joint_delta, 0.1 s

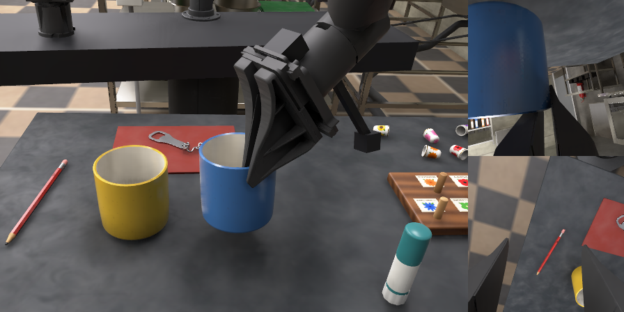R joints -5 5 93 83 91 -9, 306 -328 244, -1 -1 -100, -8 100 -1, 75. L joints 26 61 48 24 57 -34, 609 -44 118, 31 -75 -58, 94 32 10, 8. Camera 956 -154 374, -81 20 -54, 21 98 5

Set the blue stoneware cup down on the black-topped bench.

L479546456499455521492
